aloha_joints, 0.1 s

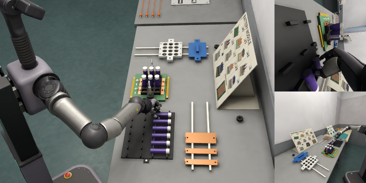R joints 102 91 58 120 -121 -29 -16, 468 -296 22, 38 -32 -87, 64 77 0, 18, tips 12 18 105, 13 61 105, 5 36 62, -8 34 55. Torso joints 759. Base. Camera -195 -1310 1263, 36 65 -67, 82 -56 -9
[1.783, 1.581, 1.014, 2.091, -2.111, -0.511, -0.276, 0.22, 0.012, 0.018, 0.105, 0.013, 0.061, 0.105, 0.005, 0.036, 0.062, -0.008, 0.034, 0.055, 0.759, 0.000, 0.000, 0.000]

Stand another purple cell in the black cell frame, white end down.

[1.778, 1.578, 1.009, 2.089, -2.126, -0.503, -0.264, 0.22, 0.012, 0.018, 0.105, 0.013, 0.061, 0.105, 0.005, 0.036, 0.062, -0.008, 0.034, 0.055, 0.759, 0.000, 0.000, 0.000]
